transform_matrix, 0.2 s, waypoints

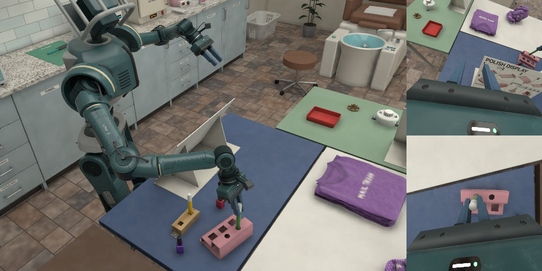R 577 -442 954, 26 -15 -95, -52 -85 0, 15. L 474 216 1195, 72 -34 -61, -43 -90 0, 40. Base. Camera 535 -1245 1841, -7 81 -59, 100 8 -2
right matrix: 0.814 -0.520 0.260 0.577 -0.497 -0.854 -0.153 -0.442 0.301 -0.004 -0.953 0.954; gripper: 0.015
left matrix: 0.550 -0.431 0.715 0.474 -0.267 -0.902 -0.338 0.216 0.791 -0.005 -0.612 1.195; gripper: 0.040
base: 0.000 0.000 0.000

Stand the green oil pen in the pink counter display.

right matrix: 0.814 -0.520 0.259 0.577 -0.497 -0.854 -0.153 -0.442 0.301 -0.004 -0.954 0.930; gripper: 0.000
